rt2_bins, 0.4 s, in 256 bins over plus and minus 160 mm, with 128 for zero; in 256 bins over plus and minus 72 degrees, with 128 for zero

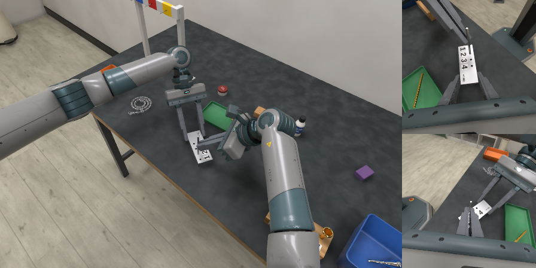R 661 150 857, -25 66 -71, 94 35 0, 3. L 702 233 800, -23 -53 -82, -91 41 0, 50. Camera 344 -168 1466, 44 45 -78, 72 -69 1

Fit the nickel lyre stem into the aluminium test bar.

0 128 127 124 128 128 128 254 128 128 128 128 128 128 176
